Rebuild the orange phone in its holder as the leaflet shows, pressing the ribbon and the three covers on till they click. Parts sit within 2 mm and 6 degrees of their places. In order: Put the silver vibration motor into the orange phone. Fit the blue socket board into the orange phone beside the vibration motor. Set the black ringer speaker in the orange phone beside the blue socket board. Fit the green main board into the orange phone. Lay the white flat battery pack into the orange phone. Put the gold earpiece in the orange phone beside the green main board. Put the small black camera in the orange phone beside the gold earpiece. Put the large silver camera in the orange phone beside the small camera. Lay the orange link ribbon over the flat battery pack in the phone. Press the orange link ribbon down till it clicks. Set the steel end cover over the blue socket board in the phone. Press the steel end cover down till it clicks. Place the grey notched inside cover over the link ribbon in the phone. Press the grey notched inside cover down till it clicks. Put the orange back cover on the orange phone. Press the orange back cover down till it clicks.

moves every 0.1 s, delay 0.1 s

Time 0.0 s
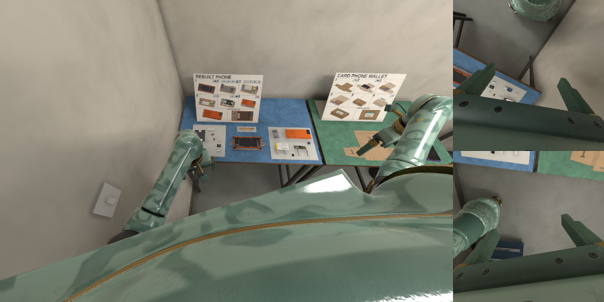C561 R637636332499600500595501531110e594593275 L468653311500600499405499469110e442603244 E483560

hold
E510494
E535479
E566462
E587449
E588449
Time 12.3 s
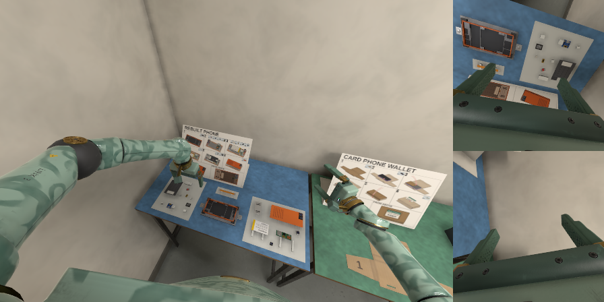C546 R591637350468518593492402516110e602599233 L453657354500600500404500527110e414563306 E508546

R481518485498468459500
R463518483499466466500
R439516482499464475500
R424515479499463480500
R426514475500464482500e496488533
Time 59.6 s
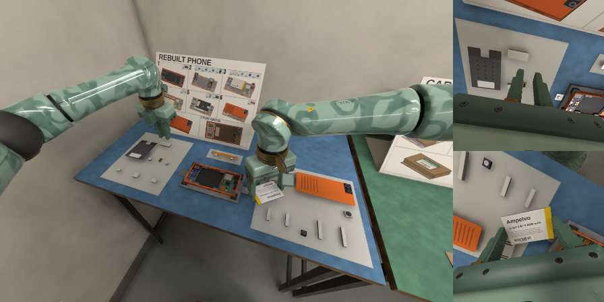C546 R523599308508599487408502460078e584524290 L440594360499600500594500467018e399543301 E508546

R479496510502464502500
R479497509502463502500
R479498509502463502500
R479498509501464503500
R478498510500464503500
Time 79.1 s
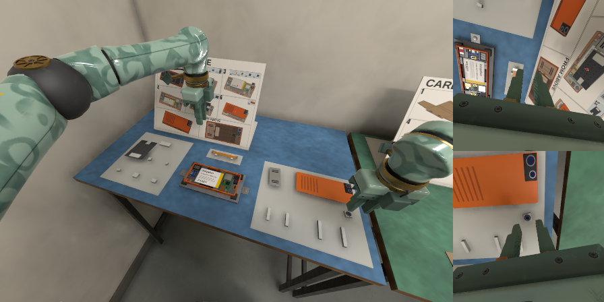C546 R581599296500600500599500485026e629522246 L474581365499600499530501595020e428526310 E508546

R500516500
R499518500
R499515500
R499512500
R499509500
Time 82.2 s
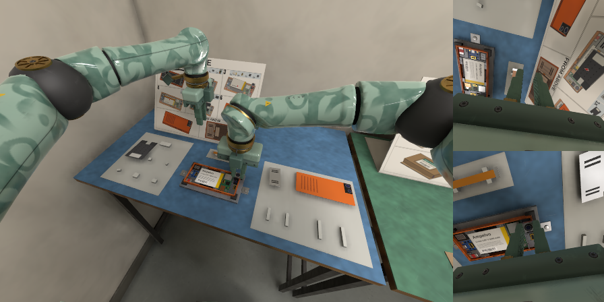C546 R505602324501600499595499469016e568526295 L474581365499600499530501595020e428526310 E508546

hold
hold
R500501500
R500503499
R500503499
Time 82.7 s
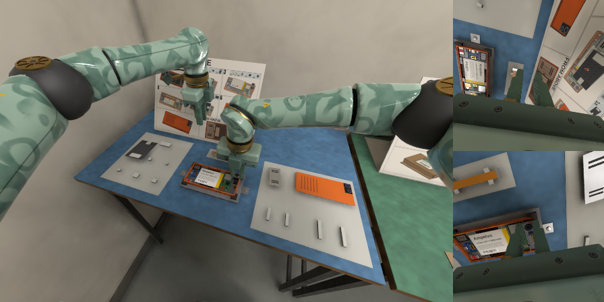C546 R504603325500600500595500469016e567527295 L474581365499600499530501595020e428526310 E508546

R500502499
R500501500
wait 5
R500500500
hold
hold
hold
R500499499
R500498499
hold
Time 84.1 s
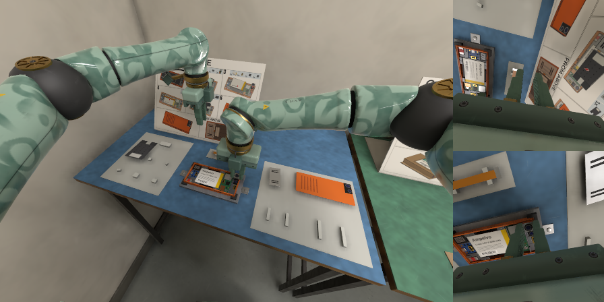C546 R504604324500600500595499469016e567527295 L474581365499600499530501595020e428526310 E508546

hold
hold
R500500499
R500501499500500500506
hold
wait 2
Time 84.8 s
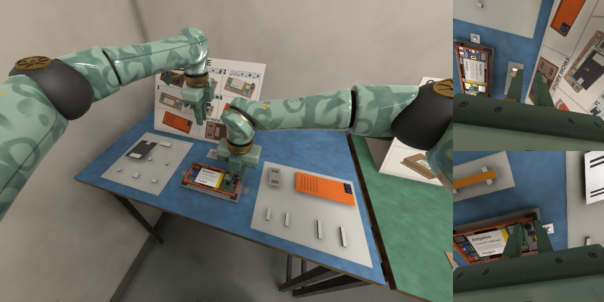C546 R504604324500600500595500469022e567527295 L474581365499600499530501595020e428526310 E508546

R500499500
R500495500
R501490499500501500500 L501500499
R508485499500503500500 L507505494
R519484499500507500540 L515511487
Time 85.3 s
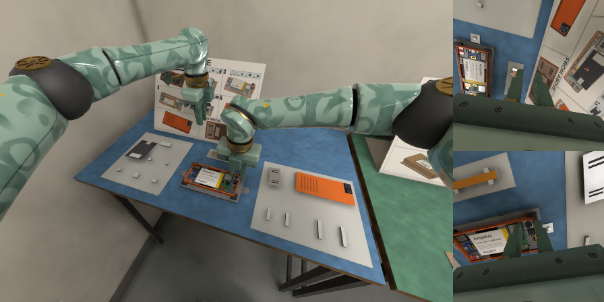C546 R505602324500600500595500468022e567526295 L474581365499600499530501595020e428526310 E508546

R537482500500516500540 L526520479
R552481499500525500540 L534526474
R560482499500529500522 L534528474
R561484499500530500500 L528525479
R561486499500531500500 L519520485
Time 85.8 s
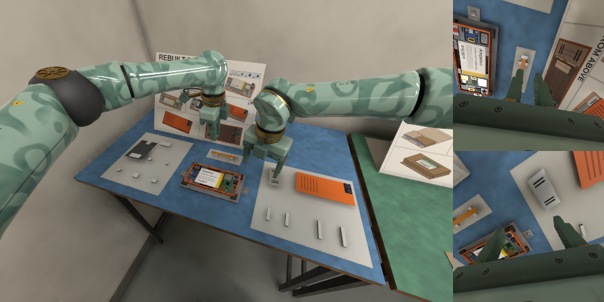C546 R525593325500600500580500440085e585520289 L488592355499600500530501595020e431531310 E508546

R561487498499531500500 L511514491
R561487498499530499500 L505508495
R561488499500530499500 Le500498500
R562488499500531499500
R561489499500530500500
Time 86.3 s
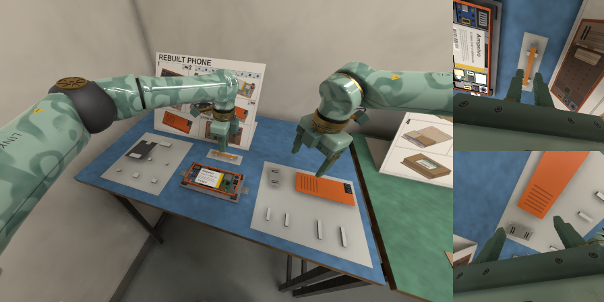C546 R556586325500600500537500407085e608518275 L493599351499600499530501595020e435534311 E508546

R561489499500530500500
R560491499499530499500
R554492499499527499500
R545494499500522499500
R534497499500515499500
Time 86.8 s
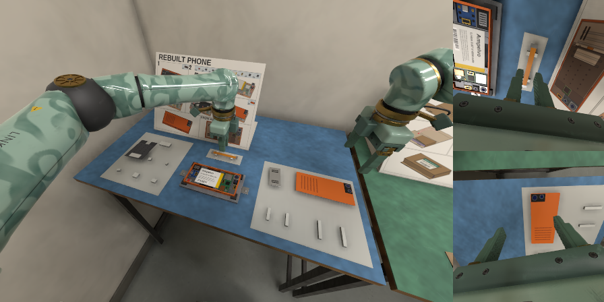C546 R587581324499600500484499401085e620518260 L493598351499600500530501595020e434533311 E508546

R523499500500509499500
R511500500500504499500
hold
hold
hold
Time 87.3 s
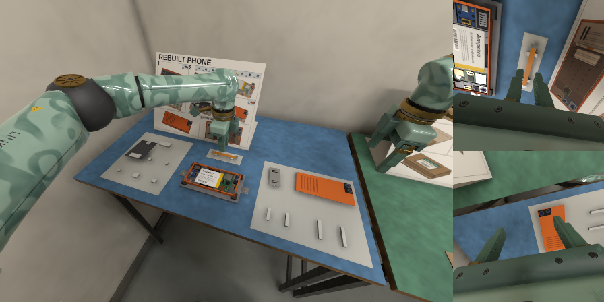C546 R598580324500600500469500405085e623519257 L493598351499600499530501595020e434533311 E508546

hold
L500508500
L501516500
L501519499
L501516499
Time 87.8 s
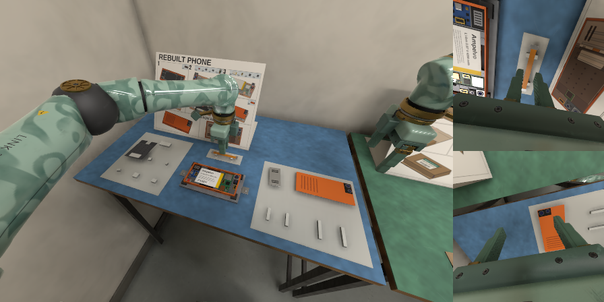C546 R598580324500600500469500405085e623519257 L494603351499600499530501595020e435535311 E508546

R500499499 L500512499
L500509500
L500505500
L500501500500500500489
L500499499
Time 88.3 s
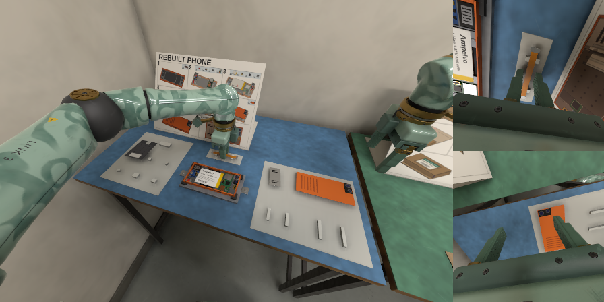C546 R598580324500600500469500405085e623519257 L494608351499600499530501596020e436539311 E508546

hold
L500499499500500500497
hold
L500494500
L499488498
L495481491
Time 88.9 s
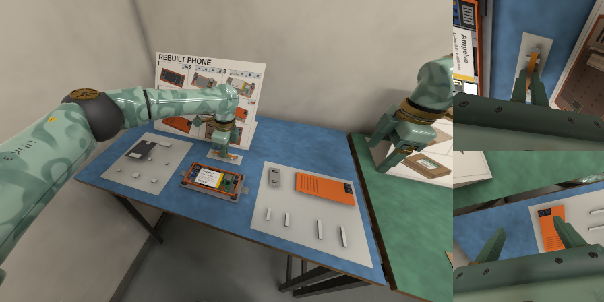C546 R598580324500600500469500405085e623519257 L494608351499600499530501596009e436538311 E508546

L491477480
L484480464
L478488451
L477499450
L481506458e474494494
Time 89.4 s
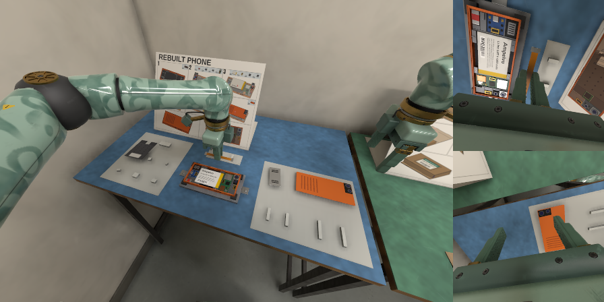C546 R598580324500600500469500405085e623519257 L488598338500600500530500595009e423531309 E508546

L488512471
L494514484
L497510493
hold
hold
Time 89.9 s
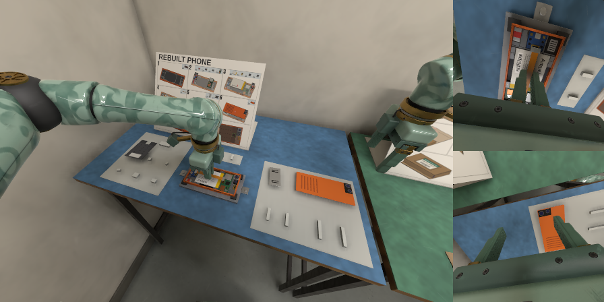C546 R598580324500600500469500405085e623519257 L483603325499600500530501595009e415531307 E508546

hold
L500502500
L499504500
L499504499
L499502499
hold
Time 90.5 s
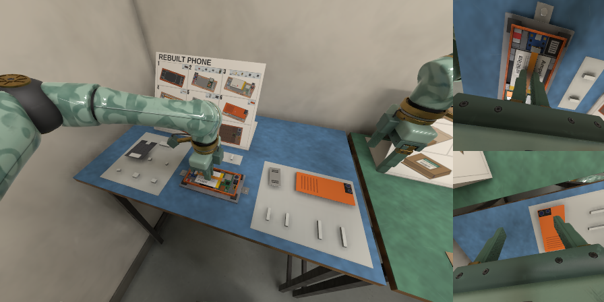C546 R598580324500600500469500405085e623519257 L482604325499600499530501595009e415532307 E508546

L500500500
L500500500
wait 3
L500500499501500499506
hold
hold
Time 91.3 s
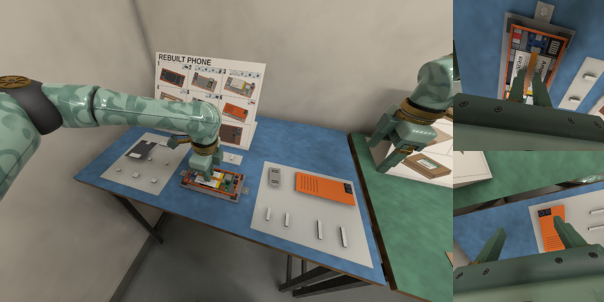C546 R598580324500600500469500405085e623519257 L482605325500600500530500595015e414532307 E508546

L500499500
hold
L500497500
L499496500
hold
L500499499
L500499499500500500485
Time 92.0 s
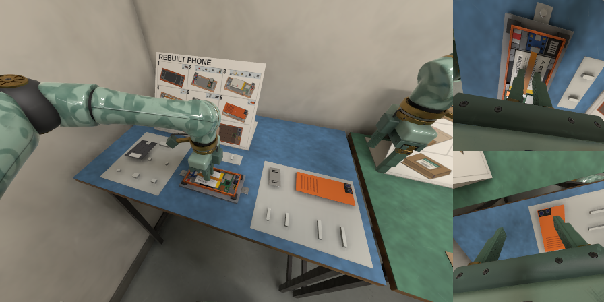C546 R598580324500600500469500405085e623519257 L482604325500600500530500595015e414532307 E508546

hold
hold
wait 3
L500501499
L500504499
L500506499
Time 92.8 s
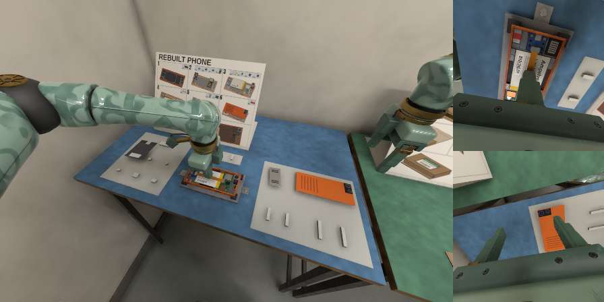C546 R598580324500600500469500405085e623519257 L482604325500600500530500595000e414532307 E508546

L500507500
L500508500
L500508500
hold
L500509500
hold
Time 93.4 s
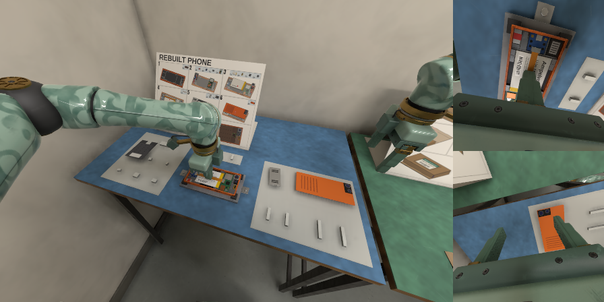C546 R598580325500600500469500405085e623519257 L482605325500600501530499595000e414533308 E508546

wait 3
L500499500
L501491500
L508484501
L518482500500500500540
L535485501500498500540
L550488503500497500540
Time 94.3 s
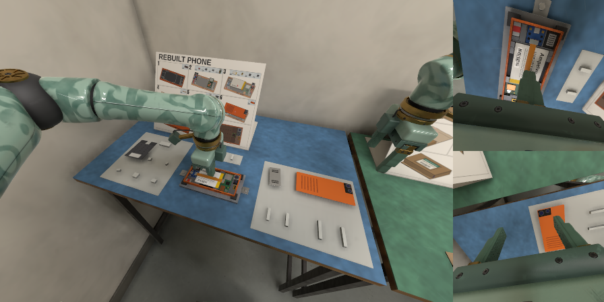C546 R598580324500600500469500405085e623519257 L485601325500600500530500595000e417529308 E508546

L559492503500496500540
L560494503500496500530
L560497502500496500500
L559499503501496500500
L552502502501497500500
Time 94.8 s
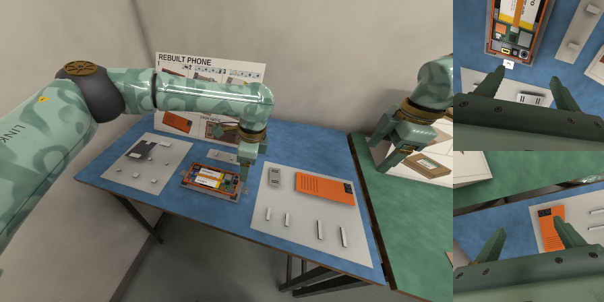C546 R598580324500600500469500405085e623519257 L514596327499600499523501597080e446528310 E508546

L543503502501498499500
L531504502501498499500
L521505501
L510504501
hold
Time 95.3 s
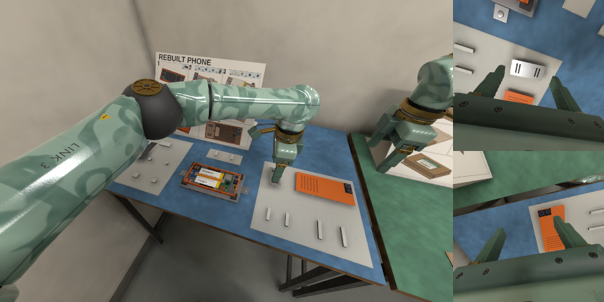C546 R598580324500600500469500405085e623519257 L535598328499600499519501598080e467532305 E508546

hold
hold
L500507499
L500515499
L500518498
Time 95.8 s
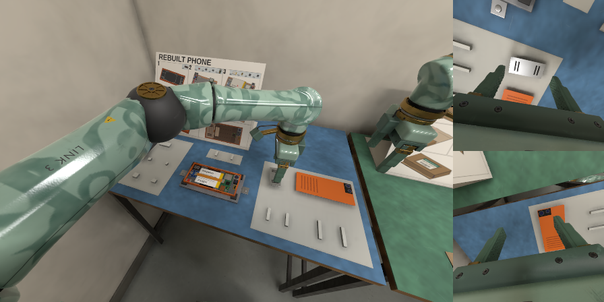C546 R598580324500600500469500405085e623519257 L535599328500600500519500598080e468534304 E508546

L500515499
L500512499
L499509499
hold
hold
